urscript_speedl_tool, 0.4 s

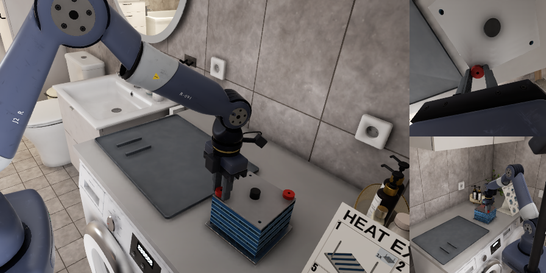R 68 494 571, -1 100 -1, 54 0 -84, 29. Base. Camera 618, 3 51 86, 100 -5 0

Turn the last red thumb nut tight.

speedl(in_tool([0.000, -0.001, 0.001, 0.00, 0.00, 0.00]), a=5)
rq_move(129)
set_base([0.000, 0.000, 0.000])
